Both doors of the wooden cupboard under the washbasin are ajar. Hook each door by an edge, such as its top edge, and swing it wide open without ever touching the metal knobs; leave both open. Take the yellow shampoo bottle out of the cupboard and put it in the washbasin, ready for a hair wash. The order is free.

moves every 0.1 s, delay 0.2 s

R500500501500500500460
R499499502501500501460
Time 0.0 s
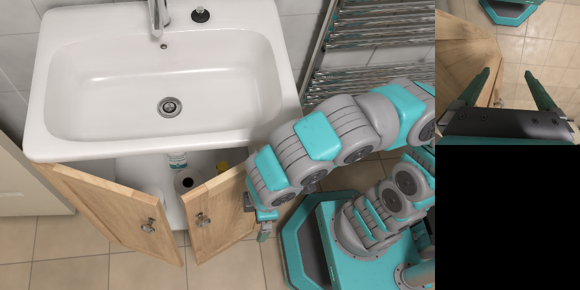C562 R524705311500600500511500401080e579628334

R498500503504499502460
R497501505507499504460
R495503507511498506460
R494503509513498508460
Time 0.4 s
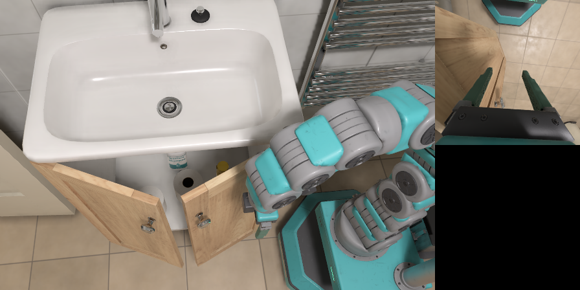C562 R523705312498600505512505401063e580627333

R494503510515498508460
R493502510516498508460
R492502509516498507500
R493503511516498506500
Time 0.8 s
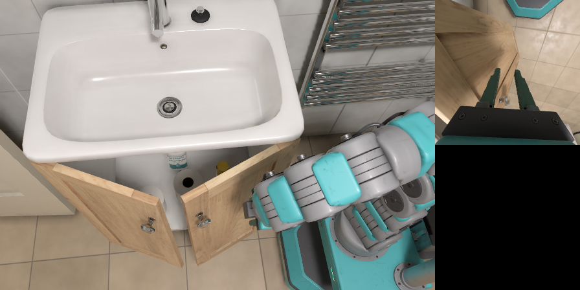C562 R520707316486596525513527404027e585627321

R493502510516498507500
R493501509516498507500
R494501510515498505500
R494501510513498504500e503512477
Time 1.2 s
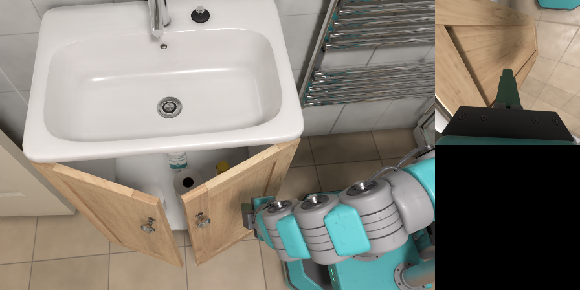C562 R517708320476585547511551415000e589630306

R495500509511499504500e500508488
R494500510507499503500e497504497
R492500513503498501500e496503500
R492500517501498500500e497502502
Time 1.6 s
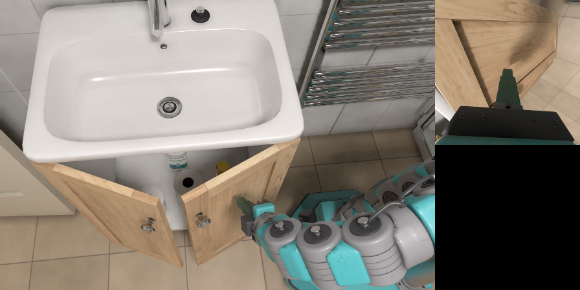C562 R514709324469573561509567426000e590635296

R492500517501497500500
R492500517501496499500
R493499517501495499500
R493499516500495500500
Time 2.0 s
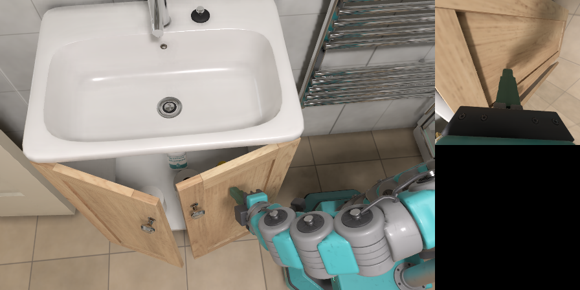C562 R510709331467571562512568428000e589636297

R495499514500496500500
R496500512501496500500
R497500512501497500500
R497500511501497499500
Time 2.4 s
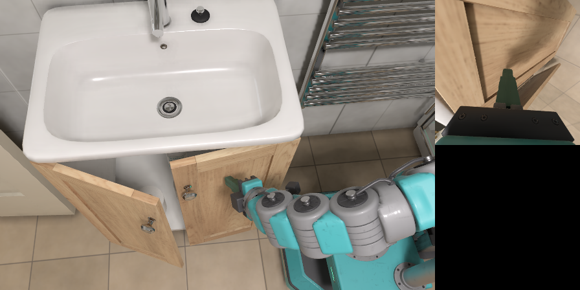C562 R508709337464571560518569429000e589635303

R497500511501497500500
R498500508500498500500
hold
hold
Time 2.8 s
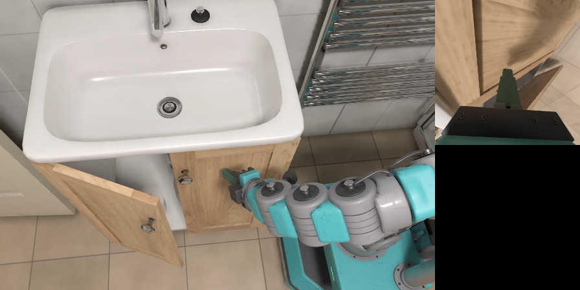C562 R506709342461570559521570431000e589635306

hold
hold
hold
R501499502
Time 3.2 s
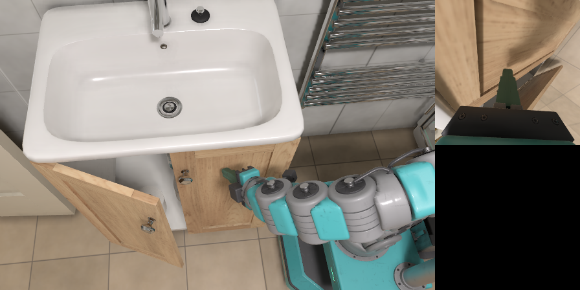C562 R506709342461571559522569431000e589635306

hold
hold
R499499501500499500500
R496494498500497500500
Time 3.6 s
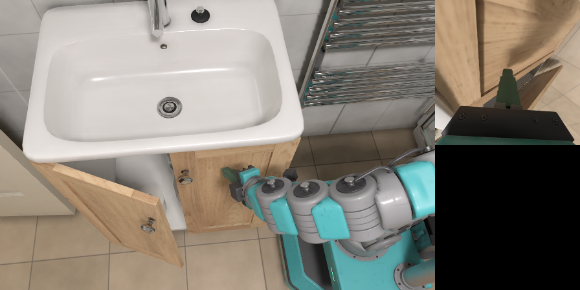C562 R506709342461571559522569431000e589635307

R492487493501494499500
R485478488501489499500
R479471484501486499500
R476467482501484498500
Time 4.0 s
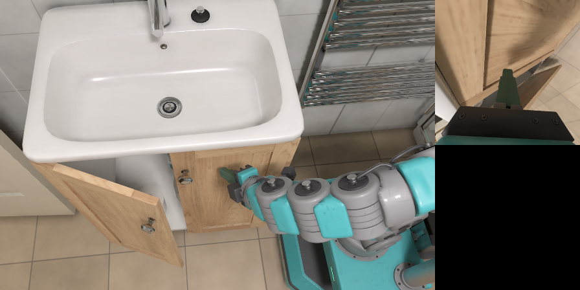C562 R504705340458571557527570434000e589634308

R474466481502482498500
R473466482502482499500
R472467483502482499500
R471468484502482499500
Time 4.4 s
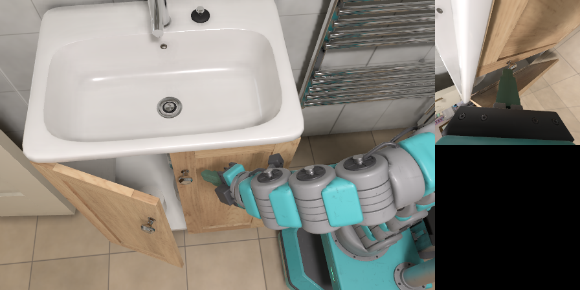C562 R493690332447571546545570444000e588629315

R470470486503482499500
R470471488502482500500
R471475491502483500500
R474484495502486500500
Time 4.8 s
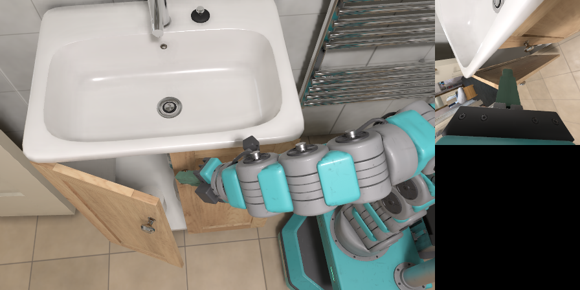C562 R480677325439572533560569461000e581626321

R477497497502489500500
R481510500501493501500
R484522502501496501500
R487527503
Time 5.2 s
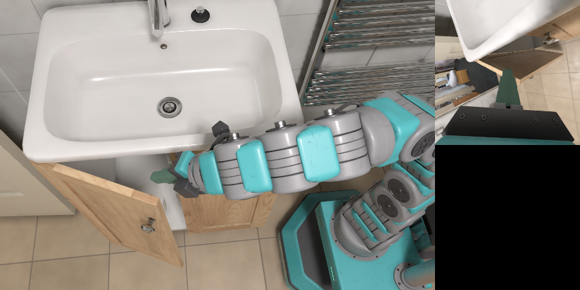C562 R469672322435572522568569474000e573626326

R491527503500499501500e492510507
R493521498e492508503
R493514492e492505495
R493506487e492503490
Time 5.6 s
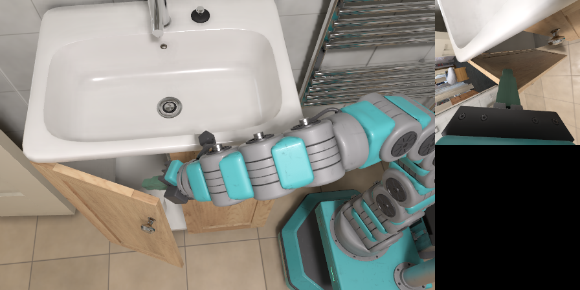C562 R464684323433572521568570477000e568630328

R493501482500498500500e492501487
R489500476501496501500
R484500470501495502500
R476500463502493502500
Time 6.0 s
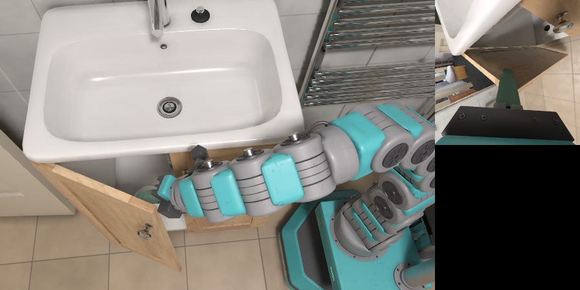C562 R460687316433571520568570478000e564632324

R470499460503492503500
R464499461503491503500
R461499465503491504500
R457499470504492504500
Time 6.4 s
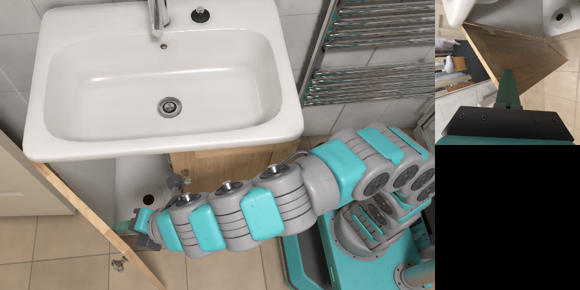C562 R448687299429569516568572488000e556634313

R455498474504492504500
R454499480504492504500
R456498486504493505500
R461498492504494505500
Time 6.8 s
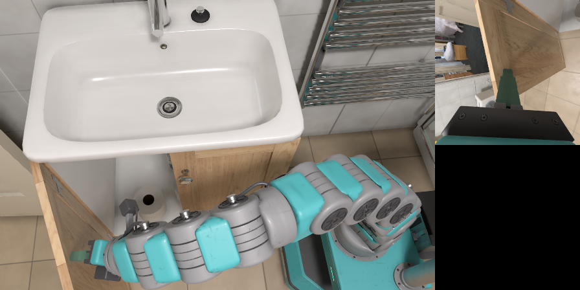C562 R427687285425566510566575503000e536644300

R466498496504495504500
R471497499503496504500
R476498500502497503500
R481498502502498503500
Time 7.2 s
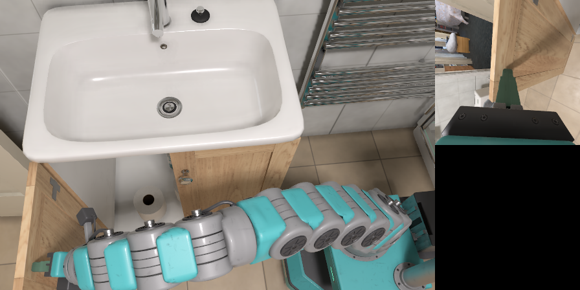C562 R413687281423563508563576511000e526651294

R485498502502498502500
R492498502
hold
hold
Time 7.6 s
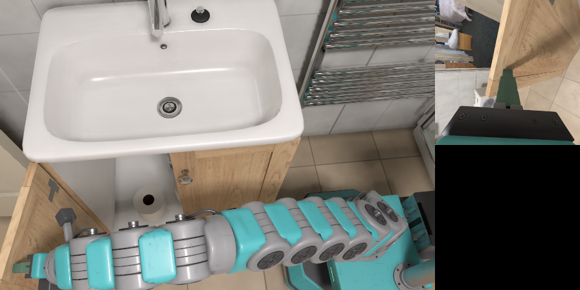C562 R405687281421561507561577516000e519658291

R501499501500500501500
hold
hold
R500499501
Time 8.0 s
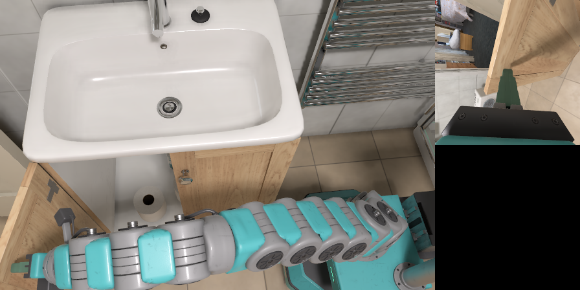C562 R405687281421560507561578516000e518658291

hold
R502502502501501499500
R504507505503504498500e499506491
R507514508505507497500e499508487
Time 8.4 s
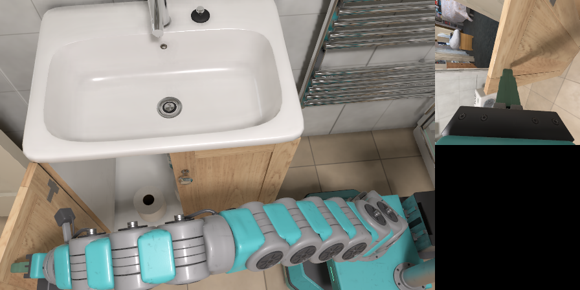C562 R405687281421560507561578516000e518658291

R510522510507510495500e498510483
R512528514508512493500e495514481
R514533516509513492500e492517479
R516536520509513491540e490520480
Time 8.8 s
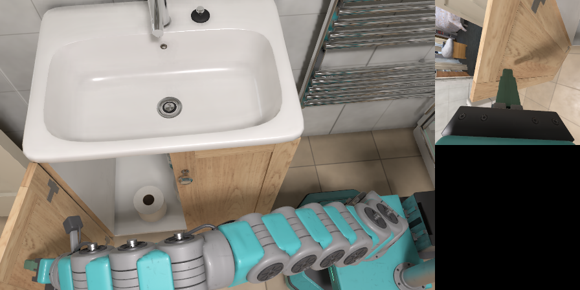C562 R408697286427564524568572514000e518661284

R516538524509513490540e487523483
R516541529509513489540
R515543532509513489540
R515543535508512489540
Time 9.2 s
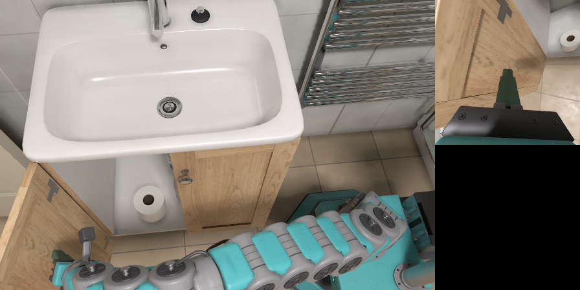C562 R414712294441568543578561510000e515667280

R515541538508511489540
R514540538507510489540
R514541538506509489540
R514541538505509489500
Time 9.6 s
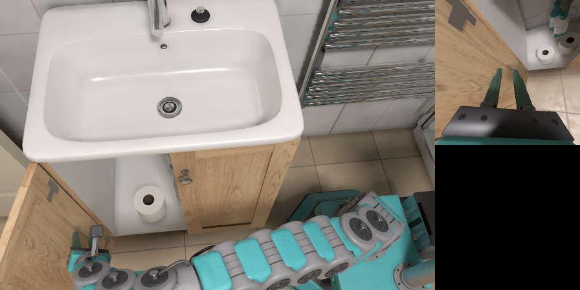C562 R420731309461569560588547503028e508677279

R515539537504509489500e479536505
R517538536503510489500
R521537534503510489500
R523533532503510491500
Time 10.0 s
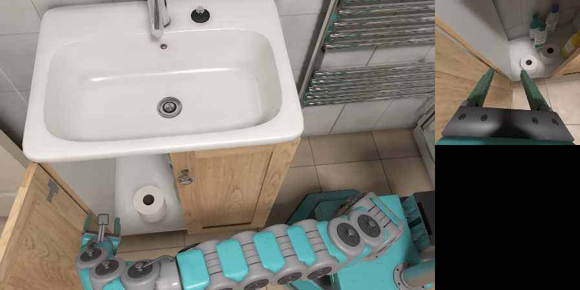C562 R426750326482570569595532493064e500690282

R524530529503510492500
R526527527502510492500
R528526526501511492500
R528525526501511493500
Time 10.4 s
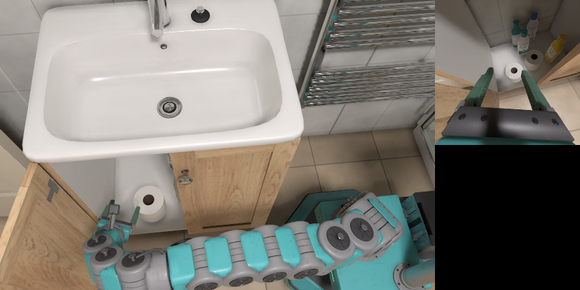C562 R436764340502568574596519480064e494701287

R529525525501511493500e492525511
R531525523500511493500e493525511
R531525523500511493500
R531524523500511493500
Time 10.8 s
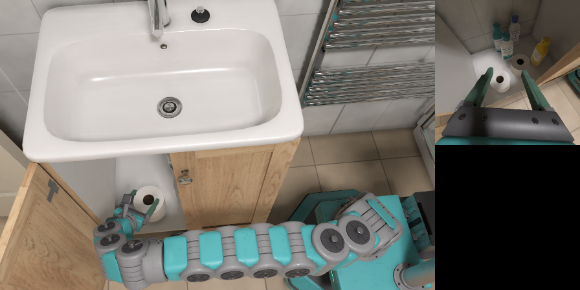C562 R449776351522565573593509464064e491709292

R530524524500511493500
R529524523499511493500
R529524522498511493500
R525519519498509495500
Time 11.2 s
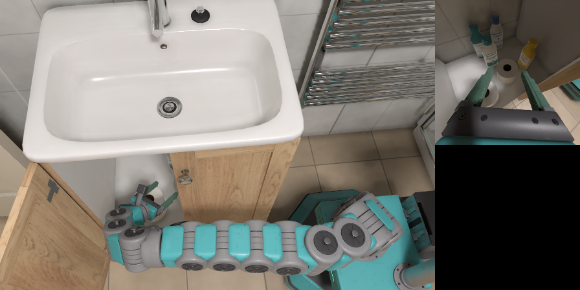C562 R462787362540562567586499449064e488719300

R518513513499507496500
R511508507499504498500
hold
hold
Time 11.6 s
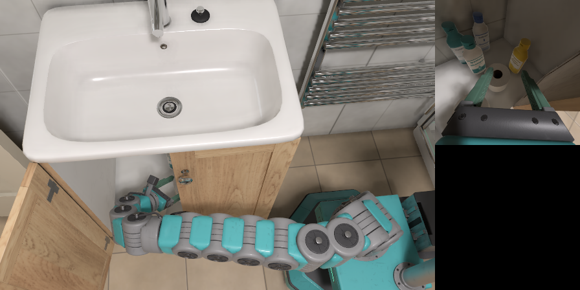C562 R472795369553560560579492439064e486727308

hold
hold
R504503508500501499500
R507506516
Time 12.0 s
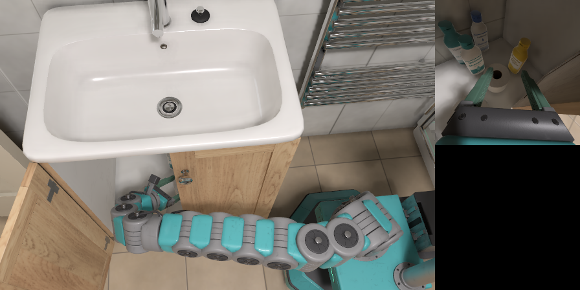C562 R472796369553560560578492439064e486727309

R510509522501502500500e500511512
R513510524501503500500e502514514
R517510524502504499500
R520508521504505499500
